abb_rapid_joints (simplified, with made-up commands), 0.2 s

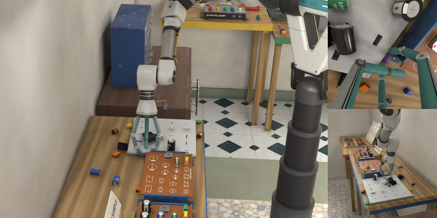R joints 36 79 -83 110 64 -34 -10, 410 -410 3, 20 23 -95, 64 70 31, 44, tips 0 46 164, 18 9 202, -17 9 202. Torso joints 524. Base. Camera 1498 844 1033, -61 -65 -45, -74 67 2
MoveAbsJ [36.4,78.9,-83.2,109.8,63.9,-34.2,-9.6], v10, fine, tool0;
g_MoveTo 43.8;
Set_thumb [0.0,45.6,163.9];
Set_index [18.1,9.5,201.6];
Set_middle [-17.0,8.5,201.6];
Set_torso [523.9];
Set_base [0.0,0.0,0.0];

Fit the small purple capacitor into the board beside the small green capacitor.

MoveAbsJ [37.4,80.9,-82.4,112.5,65.1,-35.9,-9.8], v80, fine, tool0;
g_MoveTo 28.4;
Set_thumb [0.0,45.4,164.4];
Set_index [12.2,6.5,199.7];
Set_middle [-11.8,8.1,200.6];
Set_base [0.1,-0.2,0.0];
